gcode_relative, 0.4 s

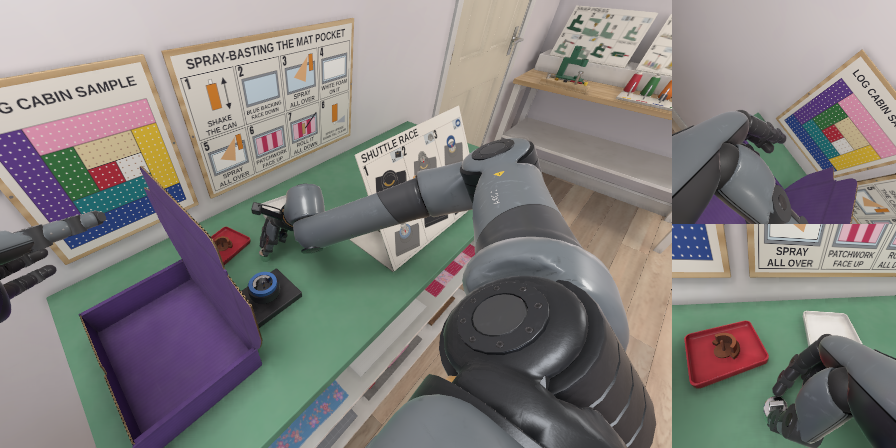R 632 -313 36, 12 45 -89, 84 -52 -16, 5, tips 17 31 123, 25 62 125, 6 43 75, -13 40 66. L 531 -6 349, 53 -78 -32, -66 -62 43, 96, tips 17 13 122, 29 -106 123, 6 -107 125, -18 -107 121. Base. Camera 111 -58 604, 54 -52 -66, -69 -72 0

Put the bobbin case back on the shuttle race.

T1 G91 G1 X0.1 Y-0.2 Z2.8 A0.0 B0.0 C0.0 S4.9
T1 M100 (thumb) 0.2 1.3 0.0
